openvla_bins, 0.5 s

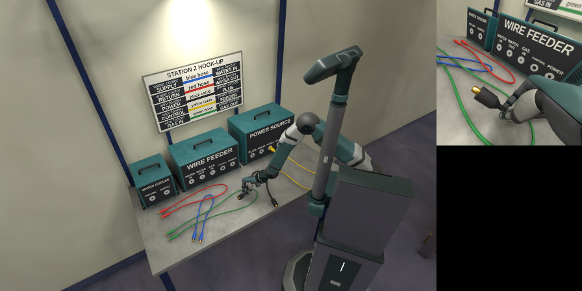R 159 282 1404, -19 89 41, -67 -42 61, 1, tips 14 34 126, 16 55 127, 7 45 63. Base. Camera 1977, -10 -80 -59

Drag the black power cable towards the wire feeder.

107 145 133 95 140 190 2 128 128 128 128 128 128 128 128 128 128 128 128
